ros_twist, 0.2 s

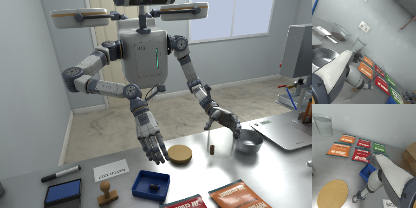R 556 -85 110, 16 35 -92, 98 -19 10, 96, tips 15 -23 117, 21 117 117, 4 118 117, -12 118 115, -28 112 97. L 546 147 123, 69 -71 -16, -73 -68 -12, 94, tips 13 4 124, 20 -108 119, 4 -102 127, -13 -103 123, -28 -105 101. Camera 1068 -239 526, -88 24 -42, 29 96 -6

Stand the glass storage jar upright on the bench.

right_twist: {linear: {x: -0.135, y: 0.166, z: -0.028}, angular: {x: -0.12, y: 0.33, z: 0.39}}
right_gripper: {position: 0.096}
right_thumb: {thumb_x: 0.000, thumb_y: 0.035, thumb_z: 0.017}
right_index: {index_x: 0.000, index_y: -0.005, index_z: 0.004}
right_middle: {middle_x: 0.000, middle_y: 0.000, middle_z: 0.000}
right_ring: {ring_x: 0.000, ring_y: 0.000, ring_z: 0.000}
right_little: {little_x: 0.000, little_y: 0.000, little_z: 0.000}
left_twist: {linear: {x: 0.002, y: 0.000, z: -0.044}, angular: {x: 0.00, y: 0.00, z: 0.00}}
left_gripper: {position: 0.078}
left_thumb: {thumb_x: 0.000, thumb_y: 0.000, thumb_z: 0.000}
left_index: {index_x: 0.000, index_y: 0.000, index_z: 0.000}
left_middle: {middle_x: 0.000, middle_y: 0.000, middle_z: 0.000}
left_ring: {ring_x: 0.000, ring_y: 0.000, ring_z: 0.000}
left_little: {little_x: 0.000, little_y: 0.000, little_z: 0.000}
